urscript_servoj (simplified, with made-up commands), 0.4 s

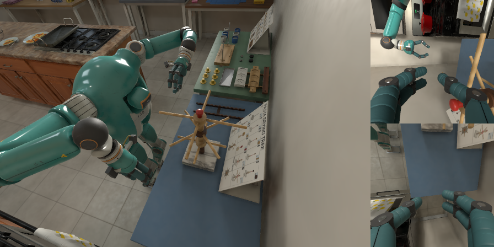R joints 133 108 -102 116 109 -91 33, 368 -401 379, 18 1 -98, 98 0 18, 34, tips 0 -26 146, 12 25 146, -12 25 147. L joints 76 67 -45 126 -54 32 152, 359 -24 441, 1 -97 -25, 1 25 -97, 18, tips 0 18 146, 12 -17 147, -12 -17 147. Torso joints 479. Base. Camera 624 -547 902, -27 58 -77, 95 30 -10
right: servoj([2.3126, 1.8910, -1.7888, 2.0269, 1.8963, -1.5951, 0.5718])
right: rq_move(187)
right: set_thumb([0.000, -0.026, 0.146])
right: set_index([0.012, 0.025, 0.146])
right: set_middle([-0.012, 0.025, 0.147])
left: servoj([1.3182, 1.1776, -0.7814, 2.1929, -0.9506, 0.5592, 2.6531])
left: rq_move(218)
left: set_thumb([0.000, 0.018, 0.146])
left: set_index([0.012, -0.017, 0.147])
left: set_middle([-0.012, -0.017, 0.147])
set_torso([0.479])
set_base([0.000, 0.000, 0.0000])

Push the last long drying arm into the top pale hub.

right: rq_move(188)
right: set_index([0.012, 0.024, 0.146])
right: set_middle([-0.012, 0.024, 0.147])
left: servoj([1.3707, 1.1832, -0.7657, 2.1711, -0.9226, 0.5855, 2.6832])
left: set_thumb([0.000, 0.017, 0.146])
left: set_middle([-0.012, -0.017, 0.146])
